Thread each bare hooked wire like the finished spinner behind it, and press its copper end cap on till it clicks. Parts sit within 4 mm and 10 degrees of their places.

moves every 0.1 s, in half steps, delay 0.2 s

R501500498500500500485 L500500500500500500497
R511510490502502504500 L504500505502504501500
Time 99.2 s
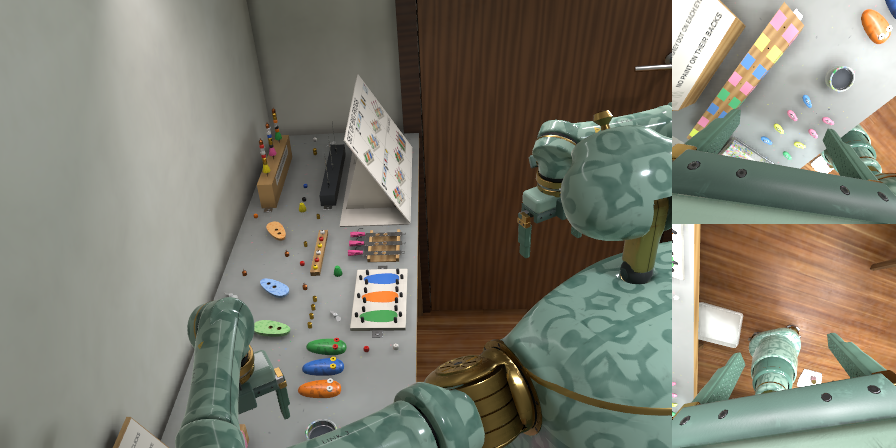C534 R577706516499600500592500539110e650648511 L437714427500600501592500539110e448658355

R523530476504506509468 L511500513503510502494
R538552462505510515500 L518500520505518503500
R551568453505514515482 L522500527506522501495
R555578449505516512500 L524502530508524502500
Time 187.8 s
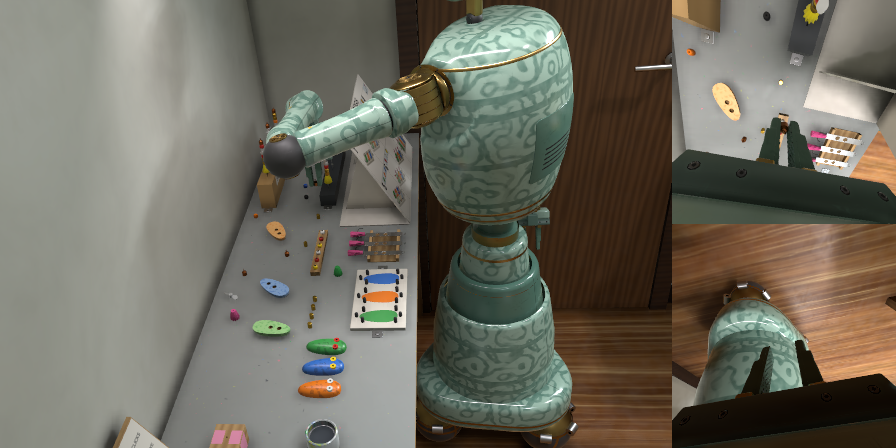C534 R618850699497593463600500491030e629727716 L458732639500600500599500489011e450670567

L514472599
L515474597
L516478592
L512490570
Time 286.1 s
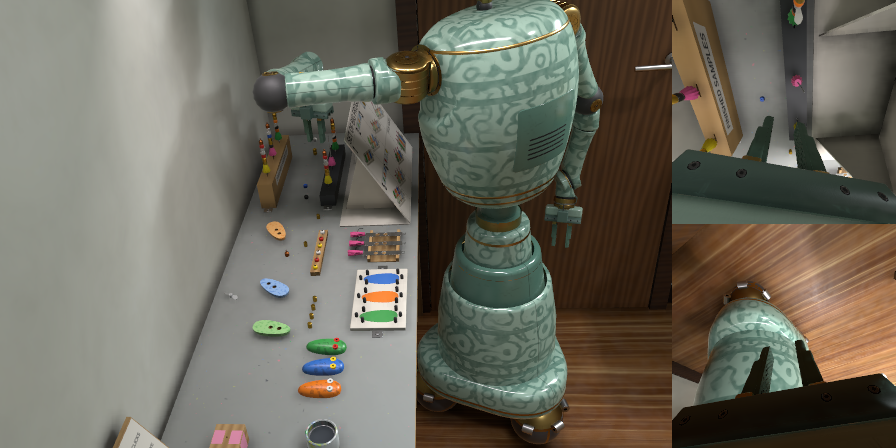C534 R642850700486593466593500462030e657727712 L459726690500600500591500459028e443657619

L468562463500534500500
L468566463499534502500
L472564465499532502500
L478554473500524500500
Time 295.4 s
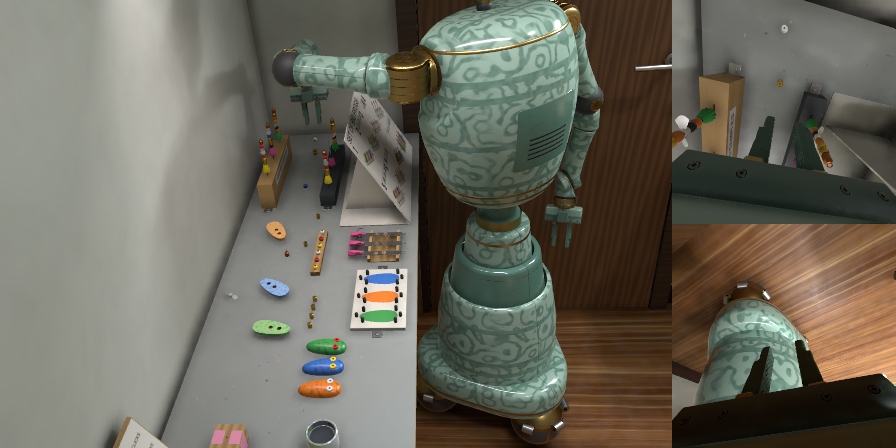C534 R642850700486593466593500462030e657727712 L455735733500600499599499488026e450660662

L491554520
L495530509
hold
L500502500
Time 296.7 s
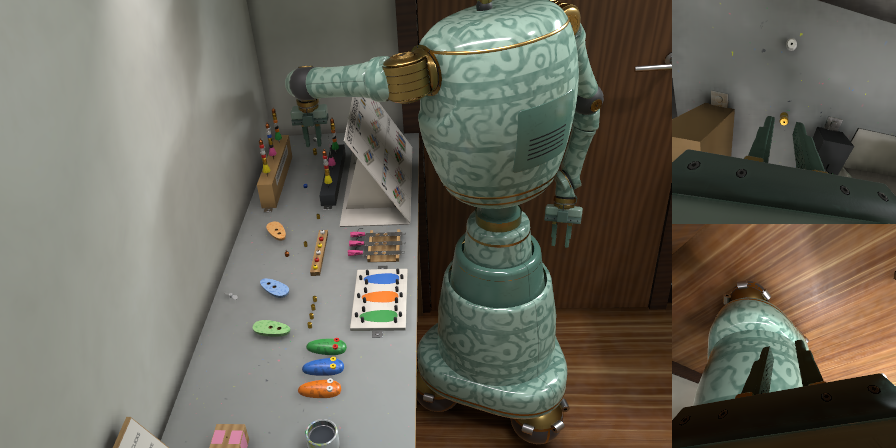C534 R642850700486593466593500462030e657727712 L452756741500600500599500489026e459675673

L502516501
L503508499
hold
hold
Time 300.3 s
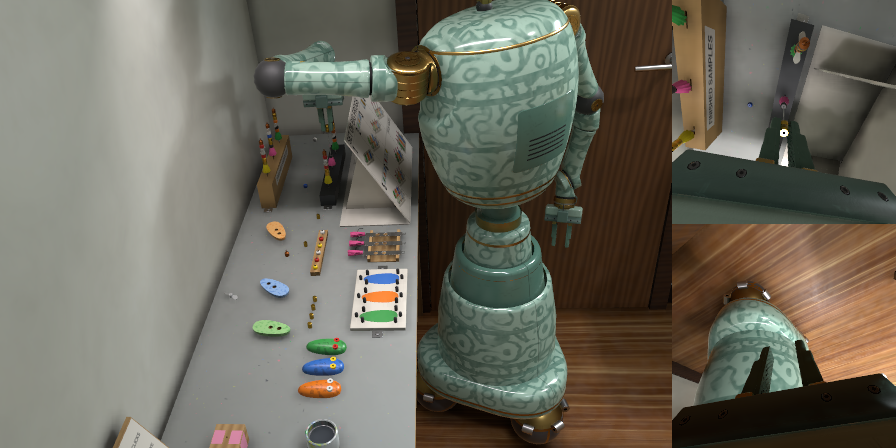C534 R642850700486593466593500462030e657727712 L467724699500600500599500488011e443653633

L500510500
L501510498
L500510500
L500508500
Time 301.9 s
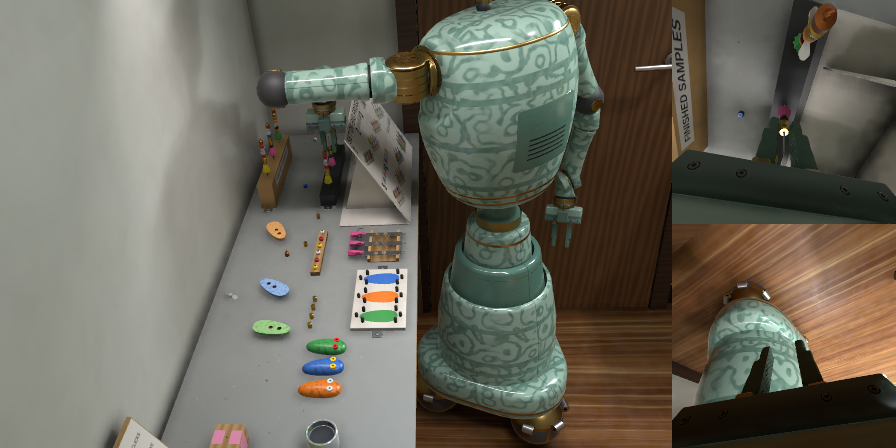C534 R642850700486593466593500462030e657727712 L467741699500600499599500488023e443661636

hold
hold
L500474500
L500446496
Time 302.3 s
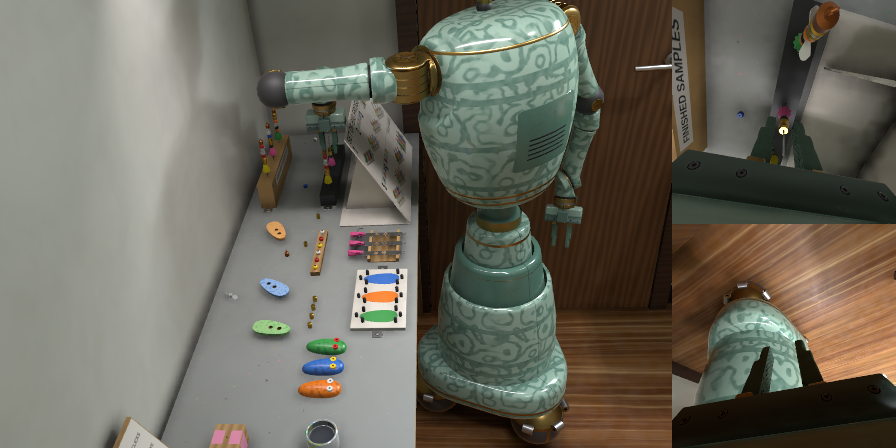C534 R642850700486593466593500462030e657727712 L467741699500600500599500488023e443661636

L499426481
L493428464
L478470446
L464518439
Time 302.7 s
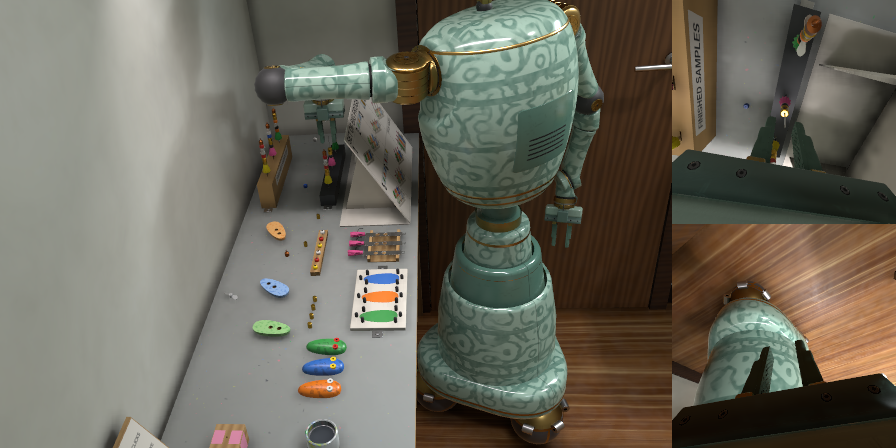C534 R642850700486593466593500462030e657727712 L467730697500600500599500488023e442657632

L447556460e503520460
L436570490500500500503
L431574511
L435570516
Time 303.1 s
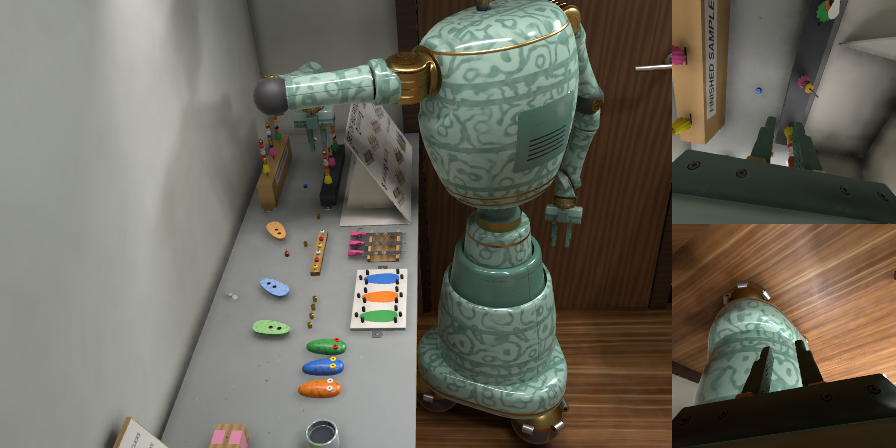C534 R642850700486593466593500462030e657727712 L458735688500600500599500488023e443658620

L452560514
L472544509
L488524505
hold
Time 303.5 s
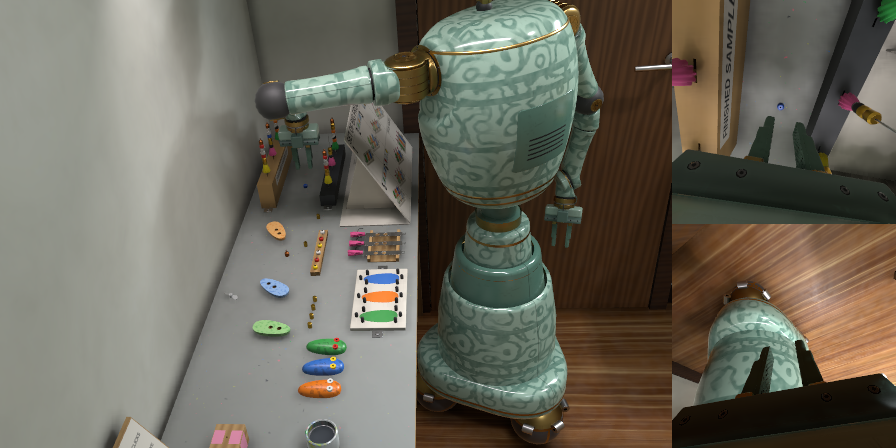C534 R642850700486593466593500462030e657727712 L447747690500600500599500488026e442663624

L500500500
hold
hold
L500520500
L502540501
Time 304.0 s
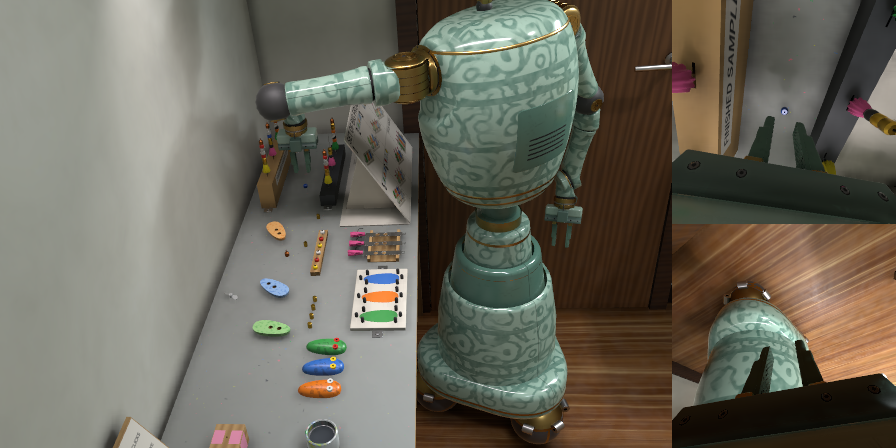C534 R642850700486593466593500462030e657727712 L445750691500600500599500488026e442665625

L502550501
L500548500
L500540500
L500528500
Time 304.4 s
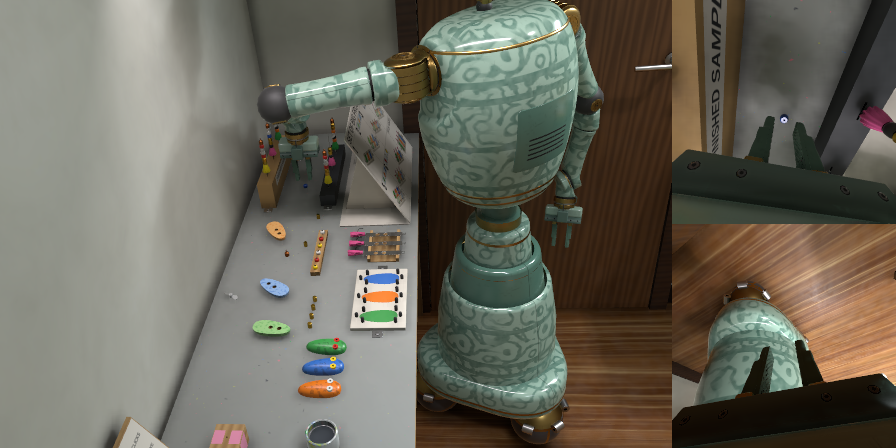C534 R642850700486593466593500462030e657727712 L445759691500600500599500488026e443667628

L500516500
hold
hold
L500500500
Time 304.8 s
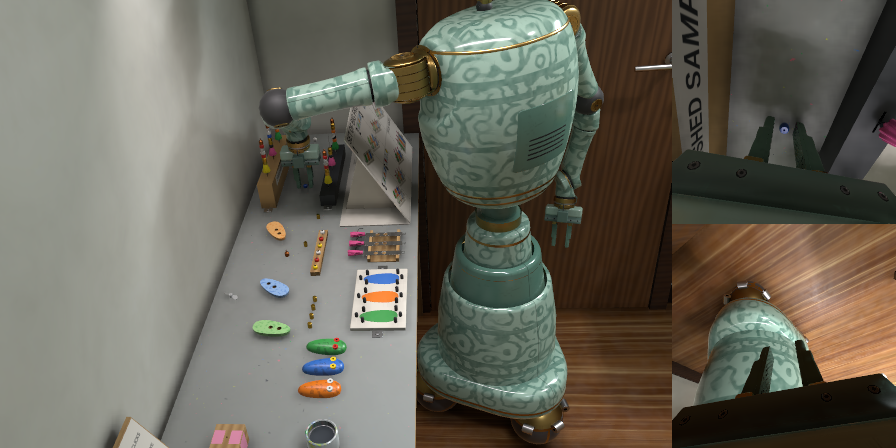C534 R642850700486593466593500462030e657727712 L445764691500600500599500488026e443671630

hold
hold
L501498498500500500474
hold
hold
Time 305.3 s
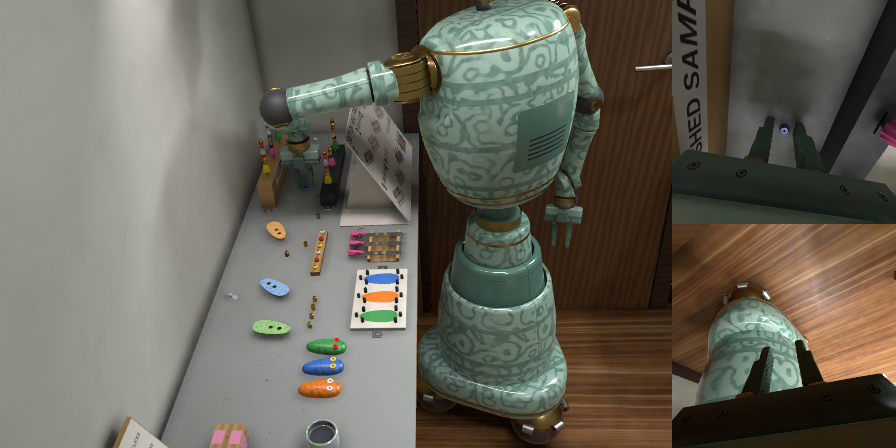C534 R642850700486593466593500462030e657727712 L445764691500600500599500488026e443671630

hold
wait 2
L500474500
L502446501e497472489
L505422503
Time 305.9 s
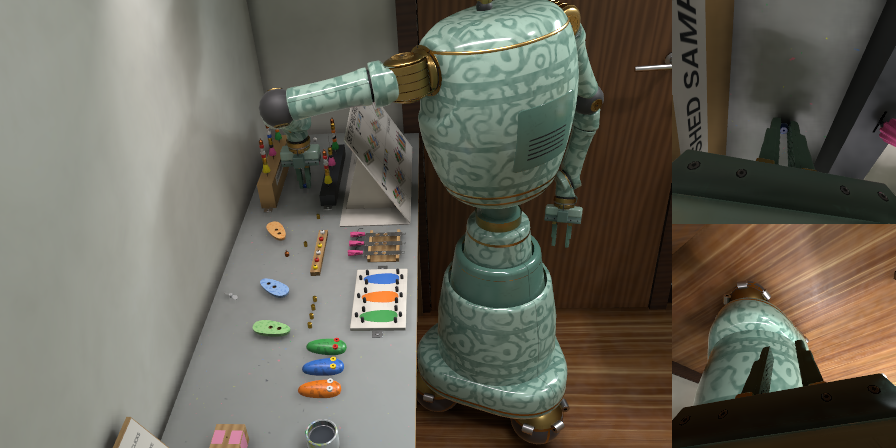C534 R642850700486593466593500462030e657727712 L445764691500600500599500488011e443671630

L513410505
L524404510
L535404516
L543408518
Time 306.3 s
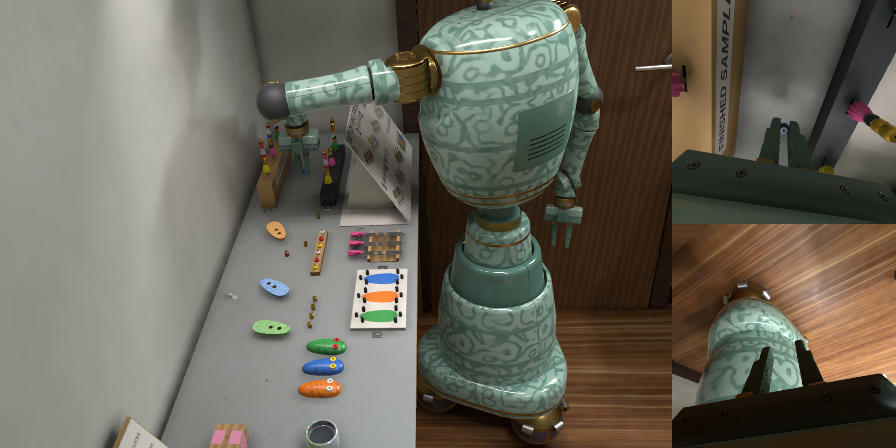C534 R642850700486593466593500462030e657727712 L447750692500600501599500488011e442664626

L550414522
L559426525
L564442528e502464540
L556472523
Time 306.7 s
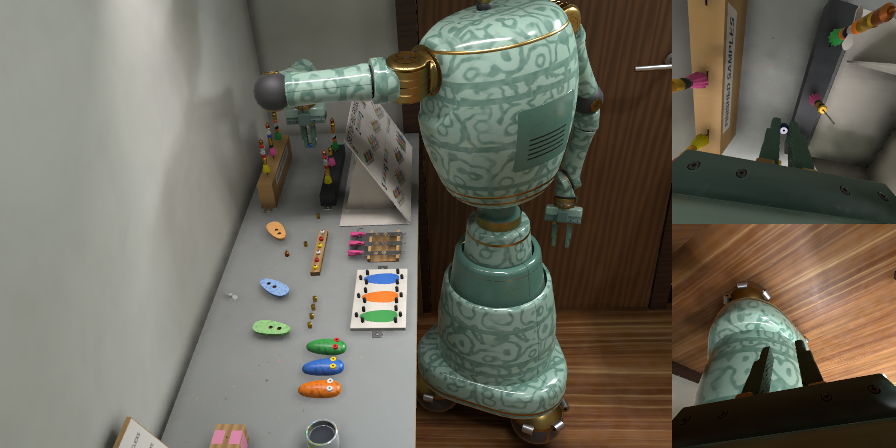C534 R642850700486593466593500462030e657727712 L455730695500600501599501488011e442657626

L538498515
L519508507
L508504502
hold
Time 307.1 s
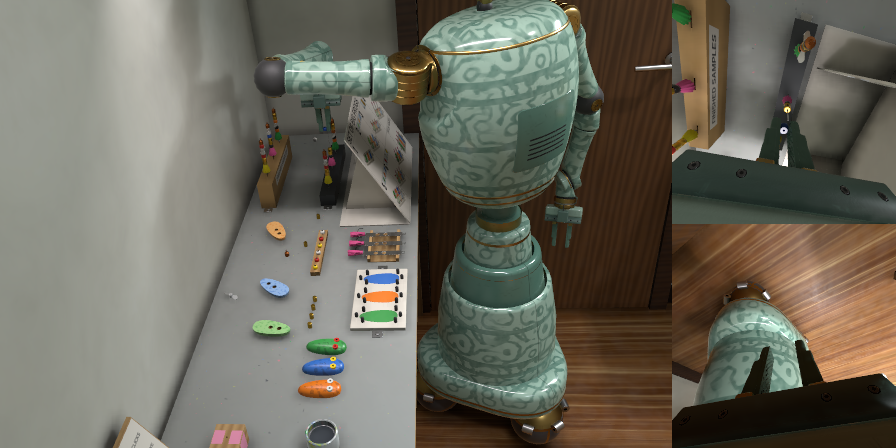C534 R642850700486593466593500462030e657727712 L466724700500600500599500488011e443652633

hold
hold
L499502497
L501504494
L501506494
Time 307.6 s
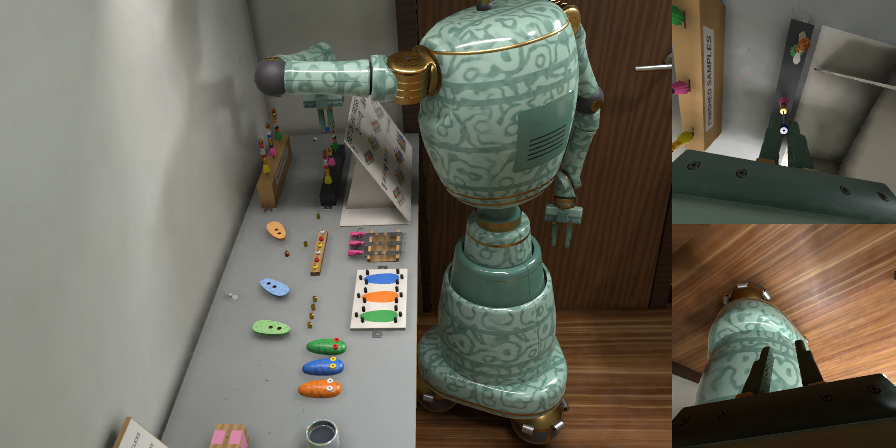C534 R642850700486593466593500462030e657727712 L467724700500600500599500488011e443653634

L499508497
L500510500
L500512500
L500512500
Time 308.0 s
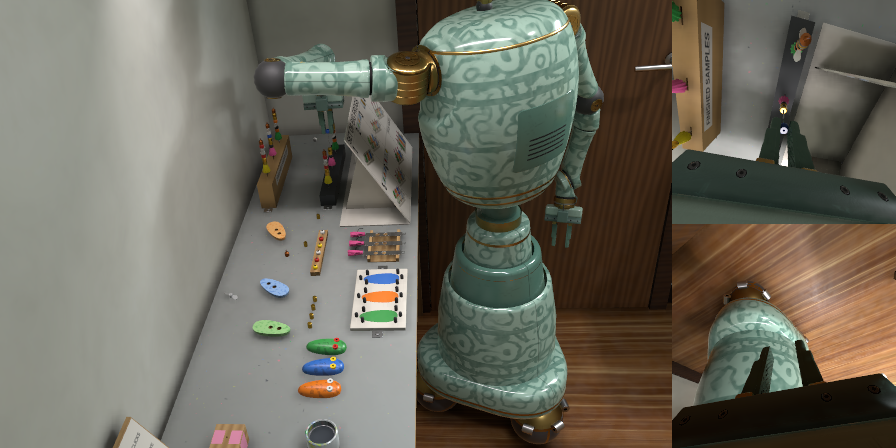C534 R642850700486593466593500462030e657727712 L467725699500600500599500488011e443653633

L500510500
L501506498
hold
hold
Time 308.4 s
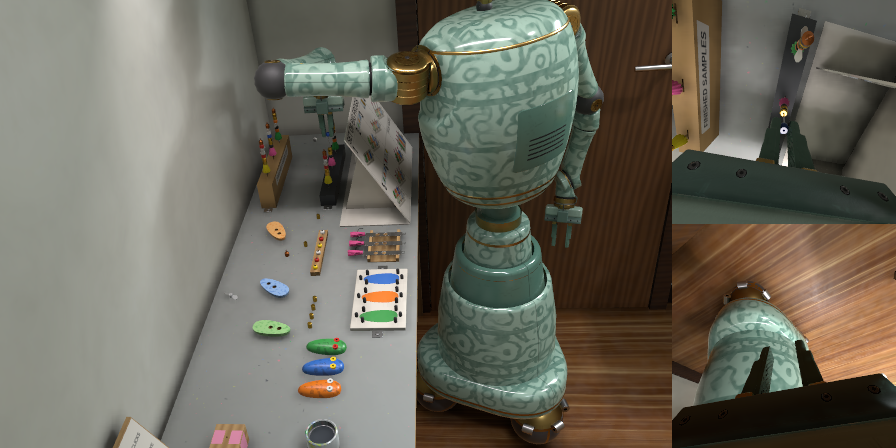C534 R642850700486593466593500462030e657727712 L467728699500600500599500488011e443654634

L500500500
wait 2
L500518500
L501536498
L501542498
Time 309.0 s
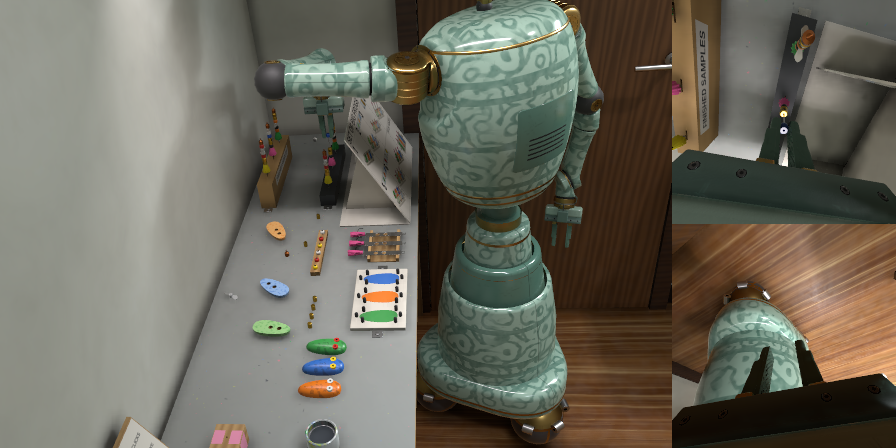C534 R642850700486593466593500462030e657727712 L467728699500600500599500488011e443655634

L500534500500500500512
L500518500
hold
hold
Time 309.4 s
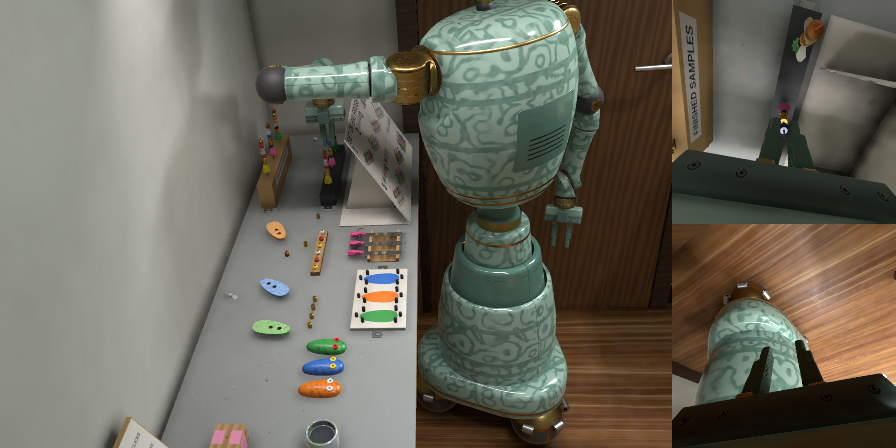C534 R642850700486593466593500462030e657727712 L467735699500600500599500488011e443658635

hold
L500500500
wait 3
L501472498
L498444503500498500500
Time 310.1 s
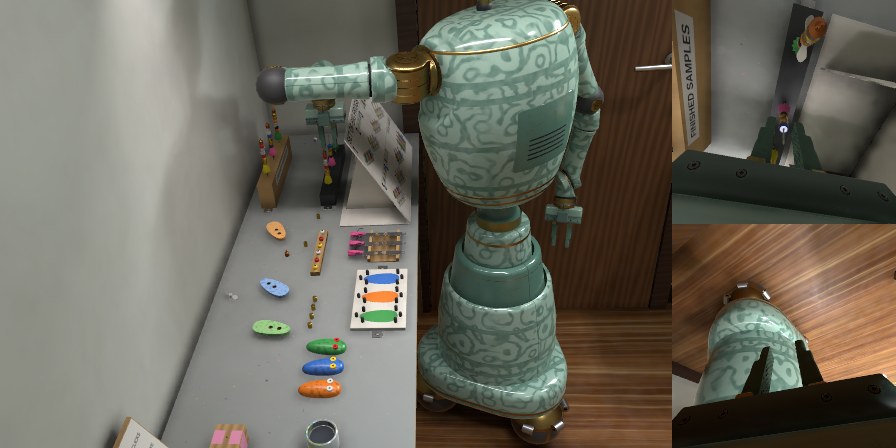C534 R642850700486593466593500462030e657727712 L467737699500600500599500488023e443659635

L495426525504492500500
L490424550509486501500
L483434573512482500500
L479454592514478499500
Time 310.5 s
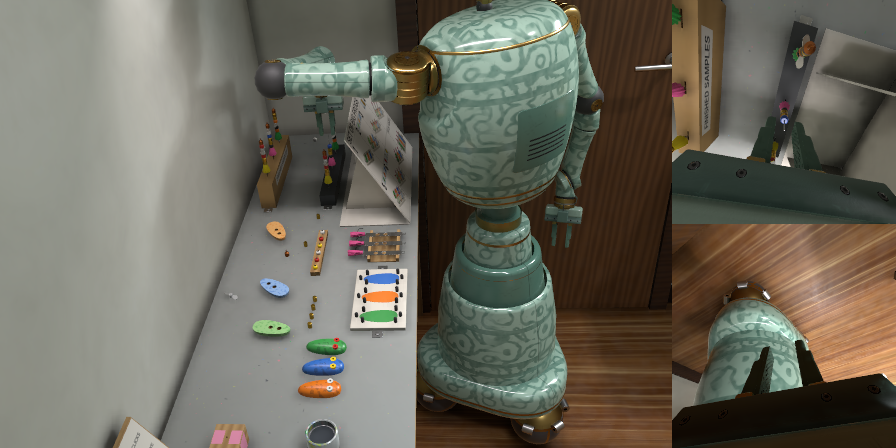C534 R642850700486593466593500462030e657727712 L466725703500600502600500492023e443655635

L476486600516474500500
L475514601518472501500
L475538599519474504500e516518565
L475550594519474504500
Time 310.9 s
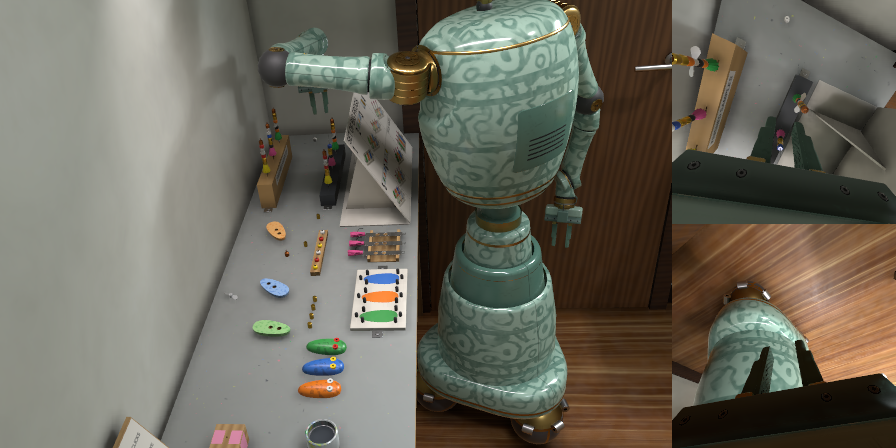C534 R642850700486593466593500462030e657727712 L463718719499599510600500506023e444651644

L476558588516476505500
L478564585516478505503
L478566585515478506500
L476566585517478507500
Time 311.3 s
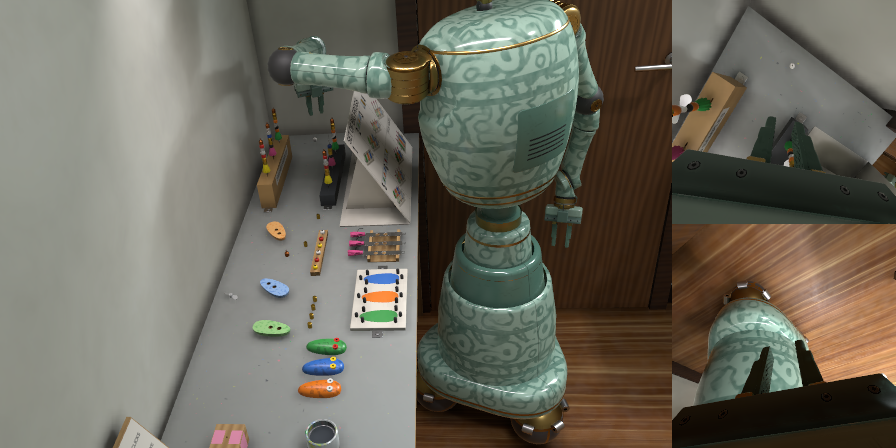C534 R642850700486593466593500462030e657727712 L457729741494597522596500527023e449656658

L477564584517478507500
L478564577515478506500
L485554558510484506500
L491542534507490504500
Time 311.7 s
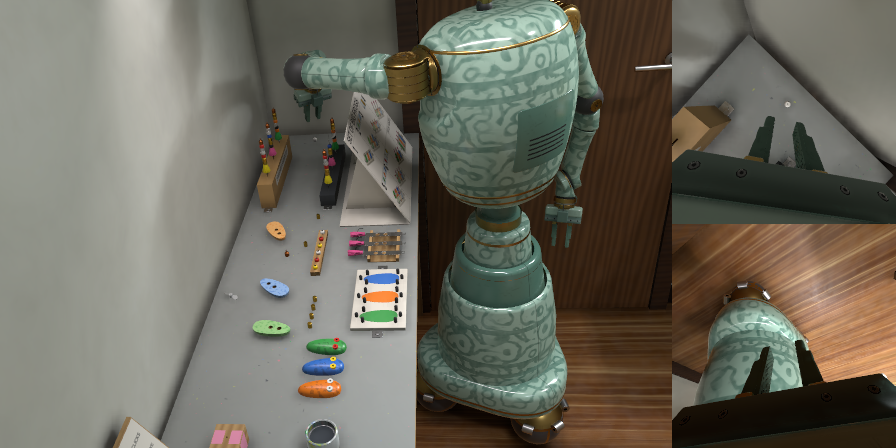C534 R642850700486593466593500462030e657727712 L453740757488595529592500540026e456666672

L495524516505496503500
hold
hold
hold
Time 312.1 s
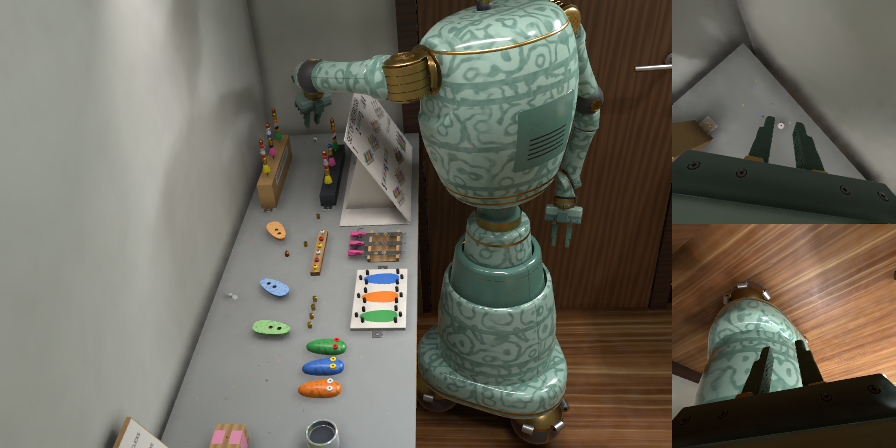C534 R642850700486593466593500462030e657727712 L451749766483593533588500548026e464674680

L501520498
L501540498
L503552499
L502548501
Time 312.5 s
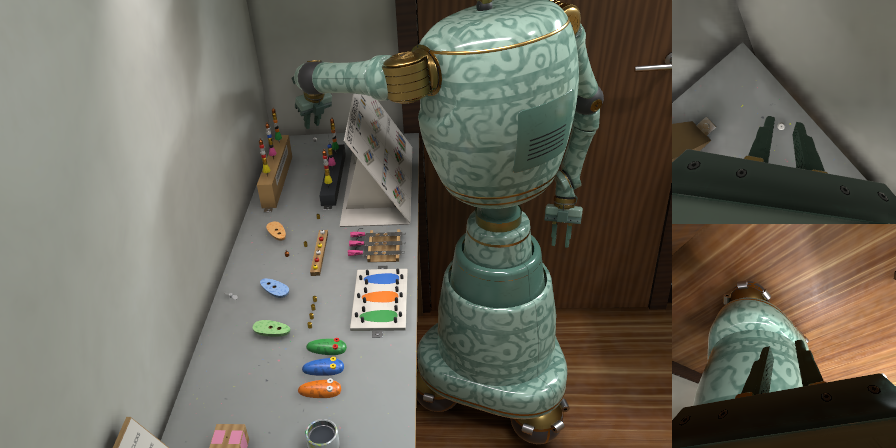C534 R642850700486593466593500462030e657727712 L451752766482593533588500548026e464675680

L501540498
L501526498
L500514500
L500508500
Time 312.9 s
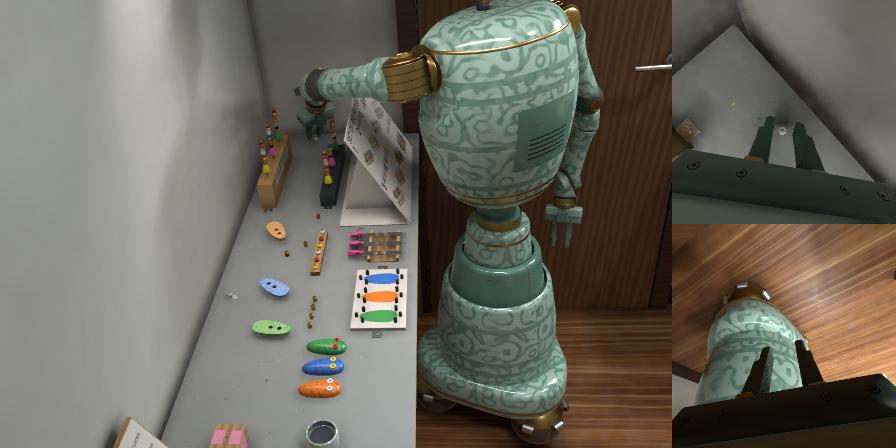C534 R642850700486593466593500462030e657727712 L451762766482593533588500548026e468681681

hold
hold
hold
L500498500500500500474
hold
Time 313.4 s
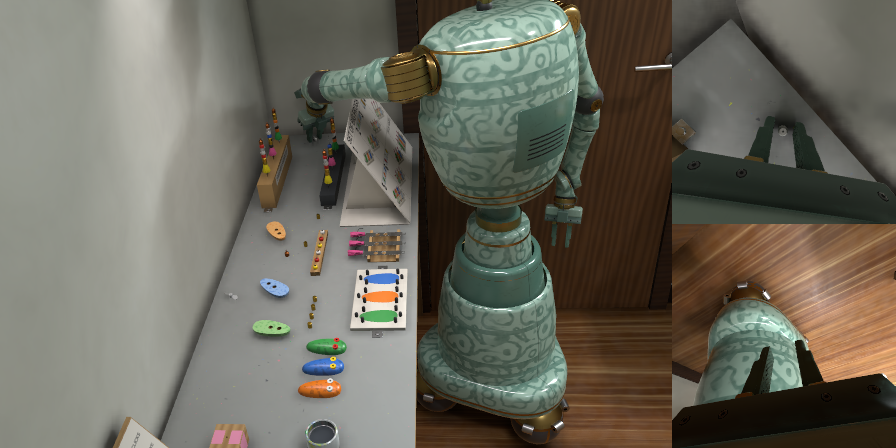C534 R642850700486593466593500462030e657727712 L451763766482593533588500548026e469683682

hold
hold
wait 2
L500470500e487474499
L499440497
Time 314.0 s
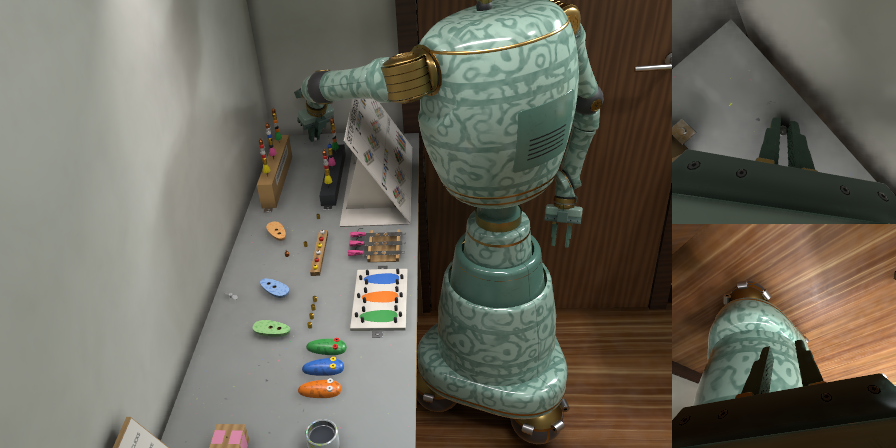C534 R642850700486593466593500462030e657727712 L451763766482593533588500548011e469683682

L502414485500504500500
L508404470498510499500
L511402453498518499500
L517410438498524499500e443436427
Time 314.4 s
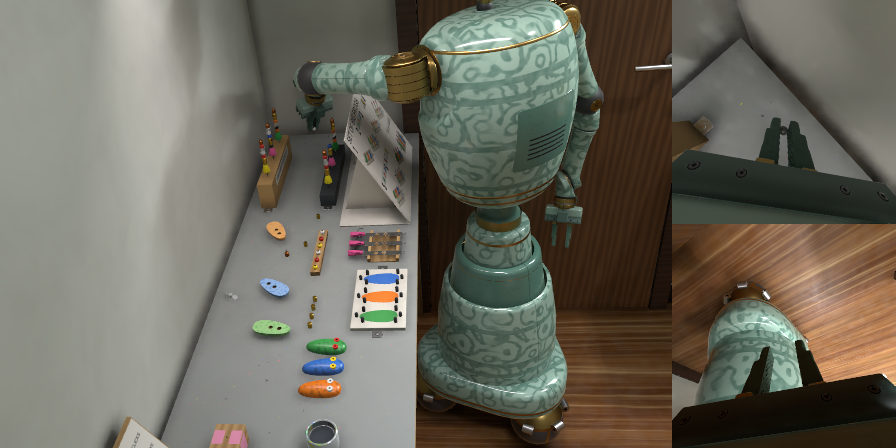C534 R642850700486593466593500462030e657727712 L451753765482593534588500547011e464675679

L520420426498530499500e447440416
L522430418498532499500
L524442407499534497500
L527456402499538497500
